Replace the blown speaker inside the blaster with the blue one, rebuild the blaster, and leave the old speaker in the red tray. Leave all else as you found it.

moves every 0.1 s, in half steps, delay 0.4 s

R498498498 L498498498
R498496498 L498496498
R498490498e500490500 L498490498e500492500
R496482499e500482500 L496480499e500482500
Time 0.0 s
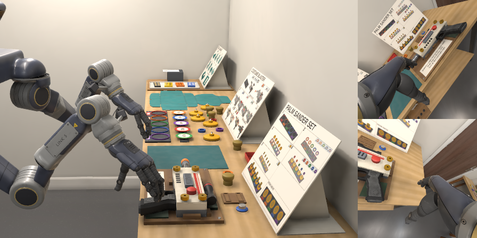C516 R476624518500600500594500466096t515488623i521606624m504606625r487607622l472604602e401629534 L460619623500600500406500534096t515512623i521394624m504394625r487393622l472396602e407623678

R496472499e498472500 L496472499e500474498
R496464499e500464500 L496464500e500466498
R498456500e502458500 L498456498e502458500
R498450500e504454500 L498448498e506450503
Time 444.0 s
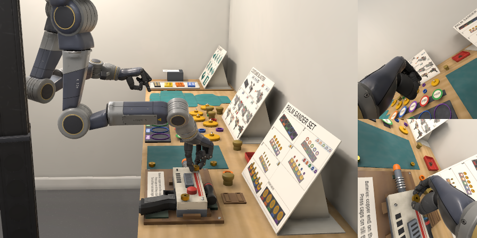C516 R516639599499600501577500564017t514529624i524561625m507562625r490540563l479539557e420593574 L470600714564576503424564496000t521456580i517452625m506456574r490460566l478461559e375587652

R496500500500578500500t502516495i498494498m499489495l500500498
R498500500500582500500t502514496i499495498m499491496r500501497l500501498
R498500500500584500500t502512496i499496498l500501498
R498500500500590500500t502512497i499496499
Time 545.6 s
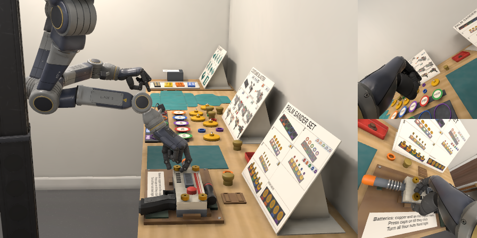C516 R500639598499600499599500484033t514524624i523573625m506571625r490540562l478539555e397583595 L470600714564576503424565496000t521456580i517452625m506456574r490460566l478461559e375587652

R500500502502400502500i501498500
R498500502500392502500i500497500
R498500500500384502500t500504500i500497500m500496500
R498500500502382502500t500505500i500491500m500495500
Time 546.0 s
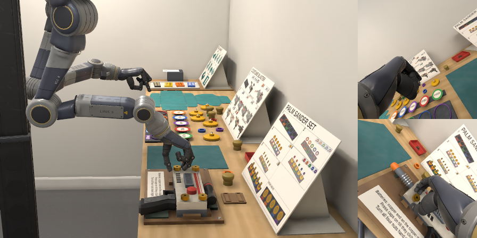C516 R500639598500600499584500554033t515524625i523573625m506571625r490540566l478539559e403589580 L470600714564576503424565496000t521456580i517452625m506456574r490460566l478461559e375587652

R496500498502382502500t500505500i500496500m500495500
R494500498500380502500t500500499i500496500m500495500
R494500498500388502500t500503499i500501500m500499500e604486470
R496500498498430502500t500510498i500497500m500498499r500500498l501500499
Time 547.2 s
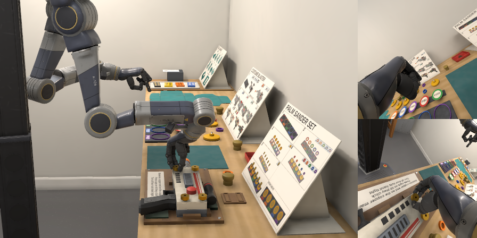C516 R501639598501600500443500582016t515531624i524563625m506560623r490540562l479539556e445591568 L470600714564576503424564497000t521456580i517452625m506456574r490460566l478461559e375587651

R494500502500622502500
R496500504500622502500t505519494r500501498l500501498
R496500504500616500500
R494500504500608498500e410472538
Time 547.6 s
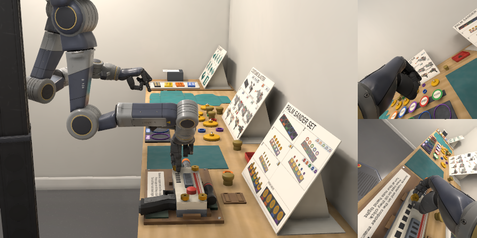C516 R501639598500600500522500597015t513531624i524562625m506560624r490540559l479540553e426593573 L470599713564576503424564497000t521456580i517452625m506456574r490460566l478461559e375587651

R496500504500602500500t506519494r500501499l500501499e430472548
R496500506500598500500
R496500506500594498500e466474562
R496500506500594498500t507518494m500495498r499501499
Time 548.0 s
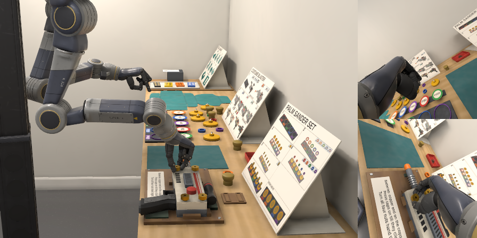C516 R500639598499600500587501549015t513531624i524562625m506560624r490541557l478541551e404589580 L470600714564576503424564496000t521456580i517452625m506456574r490460566l478461559e375587652

R498502506500594500500
R498502508500598500500e520464604
R500500508500606498500e540460612
R502502508500612498500t504513496i498492498m500495498r500501500
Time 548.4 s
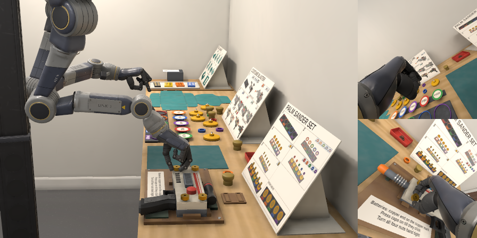C516 R500639597499600500599501489015t513532624i524563625m506561624r490542556l478542551e397584593 L470600714564576503424565497000t521456580i517452625m506456574r490460566l478461559e375587652

R502500506500616498500t501504499i499497499m500498499r500501500
R504500504500602498500t500499500i500501500m500501500r500499500
R504500502500520498500t500497500i500501500m500502500r500499500
R502500502502432500500t500496500i500503500m500503500
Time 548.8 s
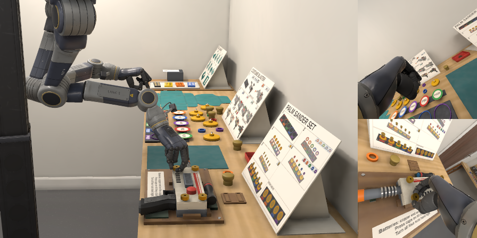C516 R500639598499600500563501422015t515532624i524564625m506561624r490542556l478542551e405576615 L470600714564576503424565496000t521456580i517452625m506456574r490460566l478461559e375587651

R498500500502392500500t501495500i500504500m500503500e416530422
R498500500502386498500t500495500i500505500m500505500r500500503l500498504
R502500500502392498500t501496501i500505501m500505501r500499504l500499503
R504500500500400500500i500504501m500505501r500499507l501498506
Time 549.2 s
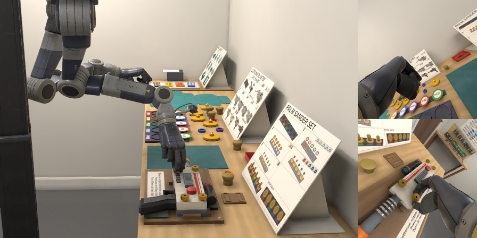C516 R500639598499600500558501419022t514529624i524567625m506565624r490542556l478542551e409575618 L470600714564576503424564496000t521456580i517452625m506456574r490460566l478461559e375587652

R502500500500406500500i500504501m500502501
R502502500500406500500r500499504l500500503
R500502500500404500500m500499500r500500502l500500502e526526430
R498500502502402502500i501501500r500500502l500500502
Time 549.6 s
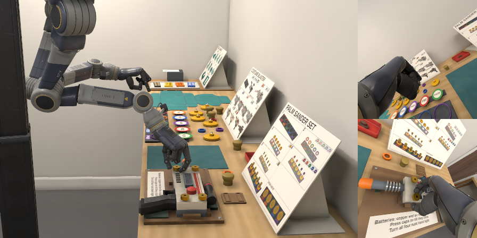C516 R500639598499600500597501476031t515524624i523571625m506570625r490541560l478540554e397582598 L470600714565576503424565496000t521456580i517452625m506456574r490460566l478461559e375587652

R498500502502402502500i501499500r500500502
R498500502502396502500
R498500502500388502500i500497500
R498500500500382500500t500506500i499494500m500495500
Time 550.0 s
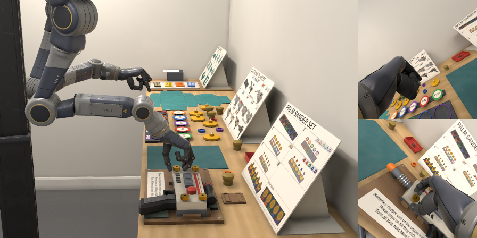C516 R500639598500600499584500554033t515524625i524573626m506570625r490540565l478540559e402588581 L470600714564576503424565496000t521456580i517452625m506456574r490460566l478461559e375587652

R496500498502380502500i499494500
R496500498500382502500t500506500i500493500m500495500
R496500500500382502500t500502499i500498499m500500499e614490466
Rt500508498i500497499m500498499r500500499
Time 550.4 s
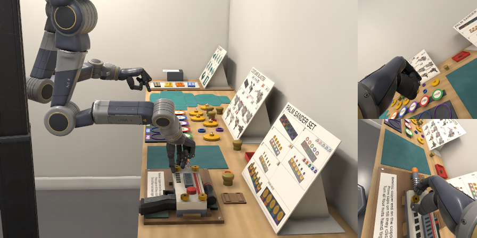C516 R501639599501600500515500599028t515526625i524569626m506568625r490540566l478540559e421593574 L470600714564576503424564496000t521456580i517452625m506456574r490460566l478461559e375587652

R494502496498530504500t501514496i499496498m500496498r500500497l501500498
R492502498498596502500t501520493i499492497m500492497
R490500498500616500500t502519494i499493498r500500497l501500497
R490500500500620500500t504518494i499493498m500495498r500500497
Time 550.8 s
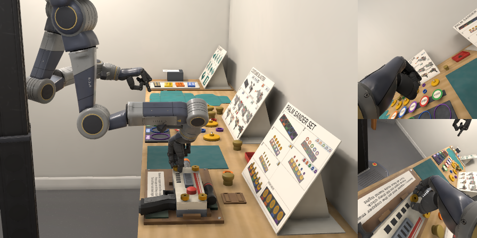C516 R501639599500600500458500591021t516528624i524564625m506565625r490540566l478540559e442592568 L471600714564577503424564496000t521456580i517452625m506456574r490460566l478461559e375587651

R492500502500622502500t507517495i499492498l501500498
R494500504500616502500m500496499r500500497l500500498
R494500506500608500500t508517495l500500498e410472536
R494500506500602500500t509517495r500501497l500500498
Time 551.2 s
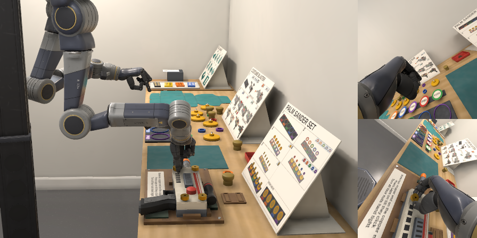C516 R501639598500600500542500591014t511532623i524563624m506560623r490540562l479540556e420593574 L470599713564576503424564497000t521456580i517452625m506456574r490460566l478461559e375587651

R494500506500596500500e446472552
R494500508500592498500r500501498l500501498
R496502510500594498500
R498502510500596500500e498468598
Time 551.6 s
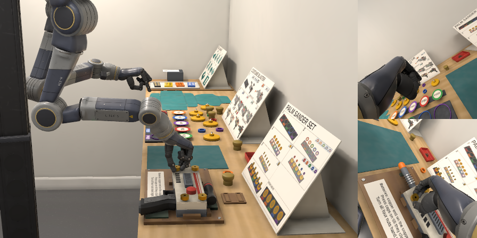C516 R500639597499600500594501533014t512532623i524563625m506560623r490540559l479540554e402588582 L470599714564576503424565497000t521456580i517452625m506456574r490460566l478461559e375587652

R498502510500596500500t509517494i498491497r500501499l500501499
R500502510500602500500
R502502510500610500500t507513496i498492498m500497499
R504502510500616498500t502505499i500497500m500499500
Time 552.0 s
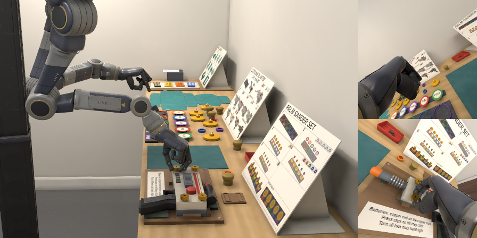C516 R500639597499600500596501473014t513533623i524563625m506560623r490541557l478541552e397582598 L470599714564576503424565497000t521456580i517452625m506456574r490460566l478461559e375587651

R506500508498608498500t499499500i501500500m500501500r500499501l500499501
R506500504500530500500t499498500i500501500m500502500
R506502502502438500500t500496500i500503500m500502500
R502502502502394500500t501495500i500504500m500503500
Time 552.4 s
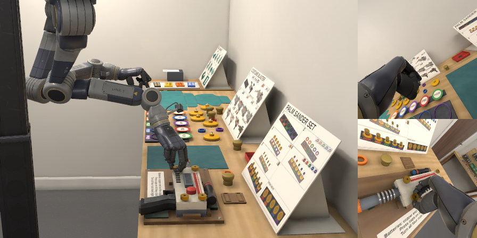C516 R499639598500600500537500407015t513533623i524565625m506561624r490542557l478541551e409574620 L470600714564576503424565496000t521456580i517452625m506456574r490460566l478461559e375587651

R498502502502386500500t502493500i500506500m500505500r500500503l501499502
R500502502502390500500t502494501i500506501m500506501r500499504l501499504
R504502502500398500500t502497501i500505501m501506501l501499503
R504502500500404500500i500504501r500498503
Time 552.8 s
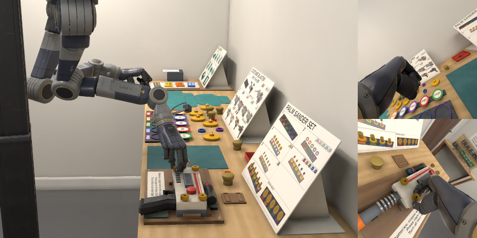C516 R500639598499600500565501424021t512529623i524567625m506564624r490541558l478540552e405576615 L470600714564576503424564496000t521456580i517452625m506456574r490460566l478461559e375587652

R502502502500404500500i500504501m500501501r500500502l500500502
R500502502502404500500r500500502e524528428
R500502500502404502500m500499500r500500502
R500502500500402502500i501501500m500499500r500500502l500500502
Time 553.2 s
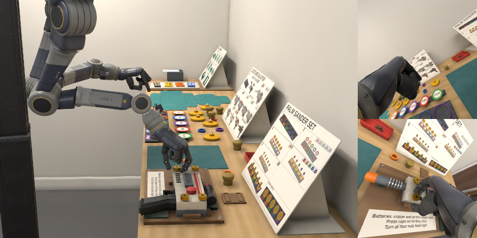C516 R500639598499600500600501491033t515524624i523572625m507571625r491539562l479539556e397584593 L470600714564576503424565496000t521456580i517452625m506456574r490460566l478461559e375587652

R498502502500396500500i501499500
R498502502502388502500
R498502502500382502500t500505500i500492500m500495500r499501501l500500501
R498502500500380502500i500489500
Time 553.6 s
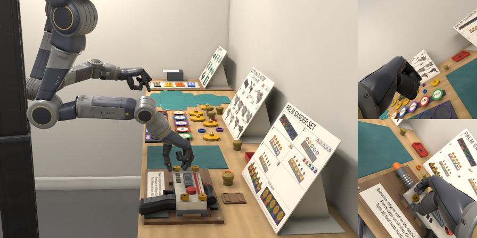C516 R500639598500600499580500559034t515524624i523574626m507570625r491539564l478539558e405590580 L470600714564576503424565496000t521456580i517452625m506456574r490460566l478461559e375587652

R496502498500380502500t500501500i500494500m500495500
R496502498500380502500t500499500i500494500m500496500e614488466
R498502498500426502500t499507498i499498499m500497499
R498502496498520502500t499517496i499494498m500495498r500500497l501500497
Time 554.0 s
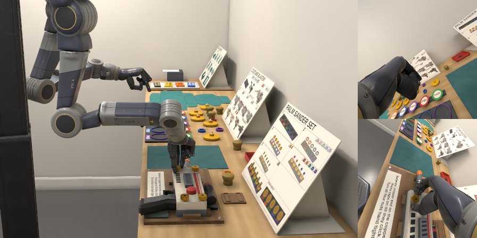C516 R501639599501600500507500600027t515526625i524568626m506567625r490540566l478539559e427594573 L470600714564576503424564496000t521456580i517452625m506456574r490460566l478461559e375587652

R494502498498592502500t501523493i498491497m499492496
R492500498500616500500
R492500500500620500500t505519494i499491497r500500497l501501498
R494500502500620502500t507518495i499491497l501501498
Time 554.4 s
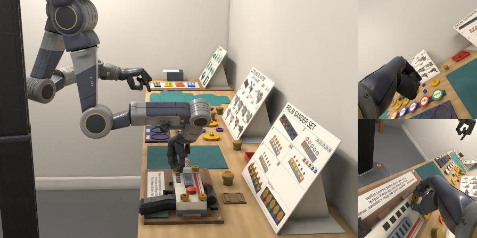C516 R501639598500600500474500597018t514529624i524563625m506561624r490540564l479539558e439592569 L471600714564577503423564496000t521456580i517452625m506456574r490460566l478461559e375587651

R496500504500598500500r500500497l501500498
R496498504500550500500r500501497l500500498
R496498506500514500500t508519494l500500498
hold
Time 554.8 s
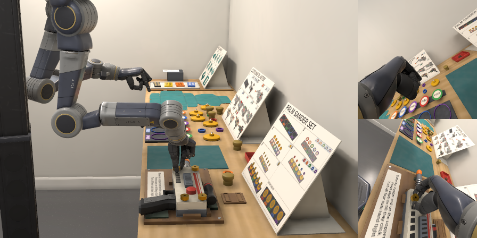C516 R501639598500600500550500587015t512531623i524562625m505559623r490540562l479540556e415592576 L470599714564576503424564496000t521456580i517452625m506456574r490460566l478461559e375587651

Rr500501498l500501498
hold
hold
R494500506500542500500t508521493i498490496r500501499l500501499
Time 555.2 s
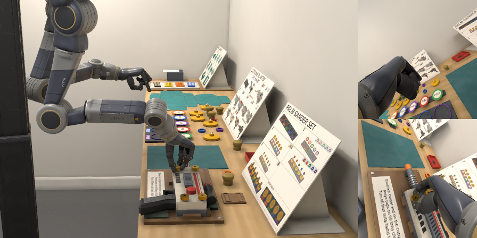C516 R501639598500600500568500574015t513530624i524562625m505558623r490541559l479540553e409591578 L470600714564576503424564497000t521456580i517452625m506456574r490460566l478461559e375587652

R494498506500576500500t508522493m500496499r500501499e444480526
R494496508502554500500i498489496
R496496508502520498500t508523492i498487496m500495499r500501499
Rt508521492i498488496
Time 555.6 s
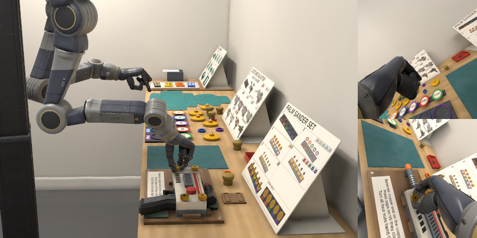C516 R501639597500600499576501565015t513530624i524562625m505558623r490541557l478541552e406590578 L470600714564576503424564497000t521456580i517452625m506456574r490460566l478461559e375587652

Rt508519493m501497498
Rt507516495i498492498m501499499
Rt506514496i499493498m501500500
R496498510500506502500t506513496i499491497
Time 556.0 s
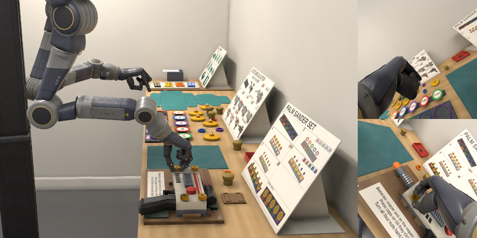C516 R501639597500600500590500544014t514531624i524563625m505558624r490543556l478542551e401588581 L470600714564576503424564497000t521456580i517452625m506456574r490460566l478461559e375587651

R496498510500536502500m500499500
R496498510500568502500t506512496i498492497
R496496510502556498500t506514496i498491497
R498496510502524498500t506518495i498490497m500497499
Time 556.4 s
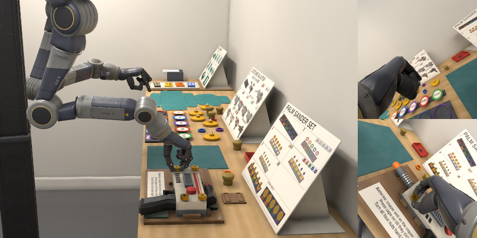C516 R501639597500600499592501539016t515531624i524563625m506559624r490543556l478542551e401588581 L470599714564576503424564497000t521456580i517452625m506456574r490460566l478461559e375587651

Rt507523492i498487496m500495498
Rm500494497
Rt507521493m500496498
Rt506518494i499488496m500497499
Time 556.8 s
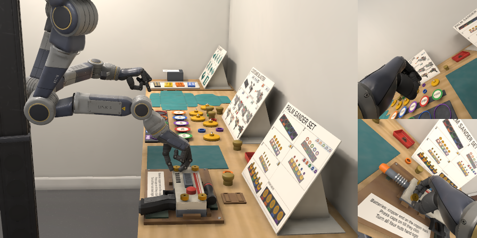C516 R500639597499600500600501509015t515531624i523563625m506559624r490543556l478542551e397586586 L470600714564576503424564496000t521456580i517452625m506456574r490460566l478461559e375587651

R498496510500502498500t506516495i499490497m500499499
R498498510500530500500t506515496i499492498m500499500e494490532
R498498510502566500500t506512496i499493498m500500499
R500496510502560500500
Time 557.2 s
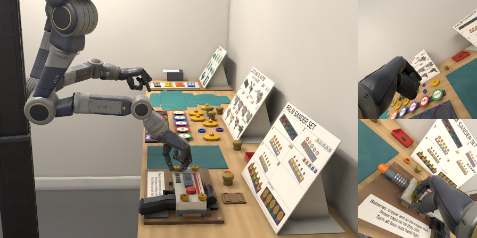C516 R500639597499600500600501509015t515531624i523563625m506558624r490543556l478542551e398586586 L470599714564576503424564497000t521456580i517452625m506456574r490460566l478461559e375587651

R502496510500528498500t506510497i499493498m501500500
Rt506513496i499490497m500498500
Rt506520493i498487495m500495498
hold
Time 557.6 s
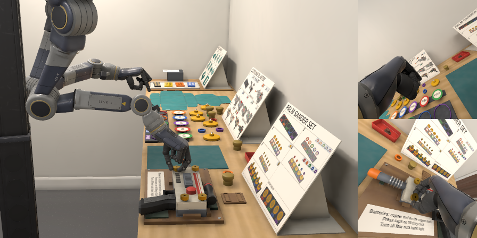C516 R500639597499600500597501476016t515531624i523564625m506559623r490543556l478542551e397583594 L470600714564576503424565496000t521456580i517452625m506456574r490460566l478461559e375587651

Rt506520493i498486495m500494498
Rt506521493i498485495
Rt506522492m500494498
Rt506521493m500495498
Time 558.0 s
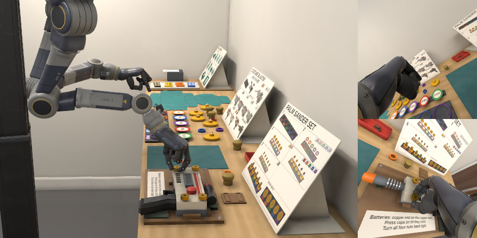C516 R500639597500600500596500473015t515532624i523564625m506559623r490543556l478542551e397583595 L470599714564576503424564497000t521456580i517452625m506456574r490460566l478461559e375587651

R500496510502514500500t506518494i498489496m500496498
R498498510502552500500t506515495i498490497m500497499
R500496510500568498500t506513496i499491497m500498499
R502494510500544498500t505512497i499491498m500498500
Ri499488497
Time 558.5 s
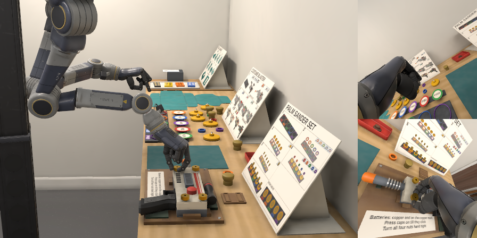C516 R500639597499600500595501469014t515532624i523564625m506558624r490543556l478542551e398583596 L470599714564576503424564497000t521456580i517452625m506456574r490460566l478461559e375587651

Rt505512497
Rt506509498i498492498m501498499
Rt504507498i499494498m501500499
R502496508t503505499i499495499m501501500
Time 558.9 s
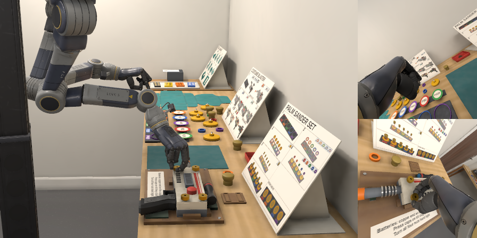C516 R500639597499600500580500440015t515532624i524564626m505559625r490543556l478542551e401581604 L470600714564576503424564496000t521456580i517452625m506456574r490460566l478461559e375587651

R502496508500514498500t502503499i500496499m500502501r500500502l501499501
R500498508500552500500r500499503l501499502e532486554
R502498506500570500500l501499503
R504496504500544498500i498493498m500499499r500499503
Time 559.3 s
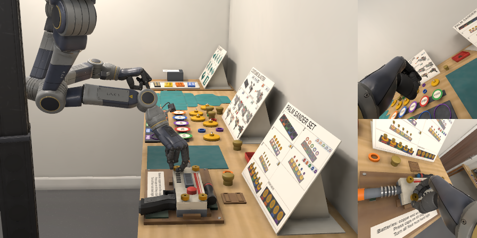C516 R500639597499600500579500439017t515531624i524565626m506560624r490543556l478542551e401581604 L470600714564576503424565496000t521456580i517452625m506456574r490460566l478461559e375587651

R502496502500514498500t501507499i498491498m500495498r500500501
Rt502511497i498490497m500492496r500500499l500500499
Rt502514496i498489497m500490496r499501497l500501498
Rt502512496i499492497m500493497
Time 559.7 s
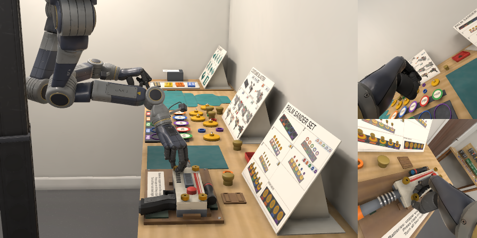C516 R500639598499600500554500416018t516531624i524564626m506563626r490542559l479541554e407579613 L470600714564576503424564496000t521456580i517452625m506456574r490460566l478461559e375587651

Rt501509497i499493498m500495498l500501498
R498498502500516500500t501507498i499494498r500501498
R498498500500552500500i498493498m500494498
R498498500500568500500t502510497i498491497m500492497
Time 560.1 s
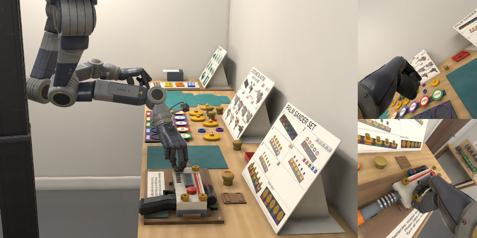C516 R500639598500600500553500415016t516532624i524563626m506562625r490542558l478541552e408579613 L470600714564576503424564496000t521456580i517452625m506456574r490460566l478461559e375587651

R500498500500544498500
hold
Rt504512497
R498496500500500500500m500491496
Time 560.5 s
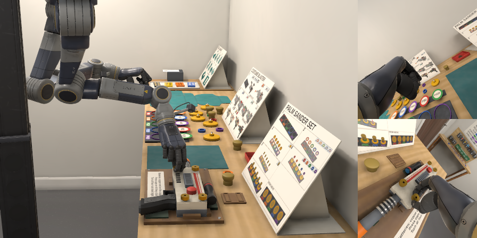C516 R500639598499600500526500403017t515531624i524563626m506562625r490543556l478542551e415575621 L470600714564576503424564496000t521456580i517452625m506456574r490460566l478461559e375587652

Ri498491497
R498498500
Rt503507498i499495498m500495498
Rt500501500i500499500m500499500
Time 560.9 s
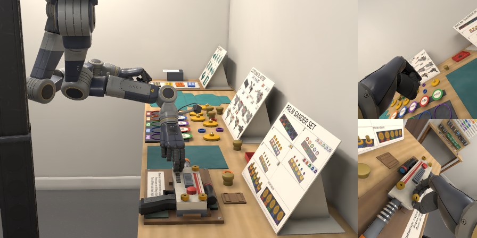C516 R500639598500600500520500402016t514531624i524563625m506562625r490543556l478542551e417575622 L470600714564576503424564496000t521456580i517452625m506456574r490460566l478461559e375587651

Rt500499500i500501500m500501500
Rt500497500i500503500m500502500
Rt500496500i500503500m500503500
Rt500494500i500505500m500505500r500499501l500499501
Rt501496500i499504500m500506500r500499502l500500503
Rt501497500m500504500r500498506l500499504
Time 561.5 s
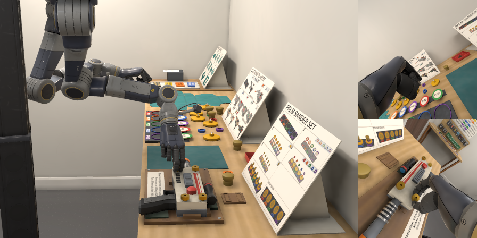C516 R500638598500600500520500402021t514529624i525565626m506565626r490543556l478542551e417575622 L470600714564576503424564496000t521456580i517452625m506456574r490460566l478461559e375587651

Rm500501500r500499504l501497504
Rr500499507l501498505
R498500498500482500500r500499505l500500503
R496502498500436500500l500500503
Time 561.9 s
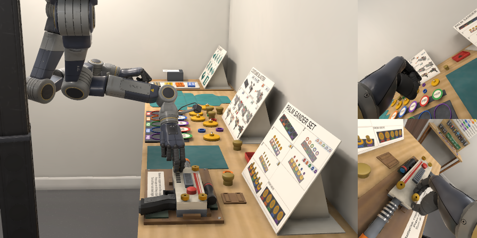C516 R500638599500600500520500402031t515525624i524570626m506570626r490542558l478541553e417575622 L470600714564576503424564496000t521456580i517452625m506456574r490460566l478461559e375587651

R496502498502398500500
R498500498502386500500r500500501e422528404
R500500498500388500500l501500501
R502500498500396500500
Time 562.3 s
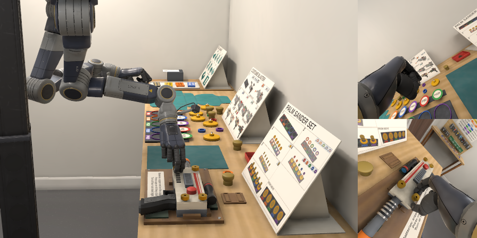C516 R500639599499600500550500413031t515524624i524570625m506570625r490540565l478540559e411577617 L470600714564577503424564496000t521456580i517452625m506456574r490460566l478461559e375587651

R502498498500402500500
R500498500500406500500
R500498500500408500500
R498500500502408500500
